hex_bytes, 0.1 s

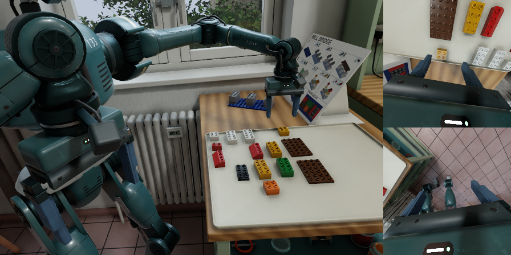R -148 239 253, 0 100 0, -53 0 -85, 110. L 269 372 747, 0 100 1, -100 0 6, 73. Base. Camera 1315, -4 47 88, 100 9 0

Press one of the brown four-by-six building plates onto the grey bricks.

80080080080080080000090E7AE8207F08037B3555800800800
